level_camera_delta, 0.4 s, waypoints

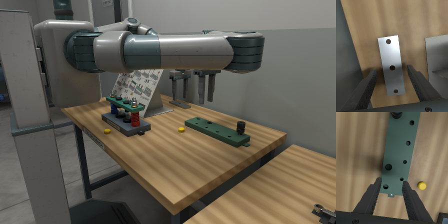R 170 266 922, 0 100 -1, -77 0 -64, 48. L 72 347 1266, 0 100 0, -81 0 -58, 70. Base. Camera 399, 0 33 94, 100 0 0

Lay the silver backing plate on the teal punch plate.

R500500499500500500500 L500537500499501500500 B500500500
